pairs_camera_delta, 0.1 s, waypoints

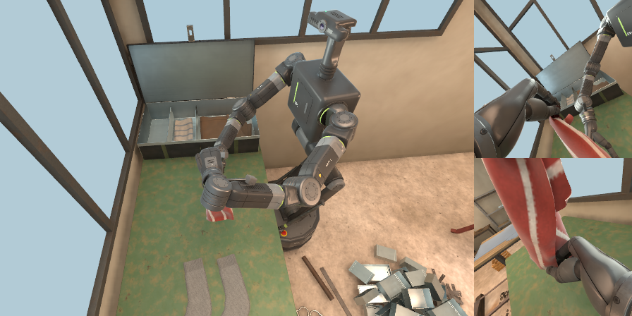R -47 191 1057, 57 82 -3, -75 51 -42, 0, tips 15 40 125, 22 50 125, 6 48 126, -13 47 122, -28 49 109. L -78 15 860, -10 14 98, 18 98 -12, 0, tips 16 -43 126, 23 -55 127, 4 -51 127, -12 -47 122, -27 -49 109. Base. Camera 1933, 0 -64 -77

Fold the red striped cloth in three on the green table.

R: position x=-2 y=-10 z=+1 thumb thumb_x=+6 thumb_y=+39 thumb_z=-22 index index_x=-3 index_y=-22 index_z=-11 middle middle_x=-1 middle_y=-12 middle_z=-7 ring ring_x=+0 ring_y=+0 ring_z=+0 little little_x=+0 little_y=+0 little_z=+0 | L: position x=+1 y=+6 z=-2 grip=+1 thumb thumb_x=+5 thumb_y=-42 thumb_z=-24 index index_x=-4 index_y=+29 index_z=-15 middle middle_x=+1 middle_y=+15 middle_z=-9 ring ring_x=+0 ring_y=+0 ring_z=+0 little little_x=+0 little_y=+0 little_z=+0 | base forward=+1 left=+0 turn_left=+0.0
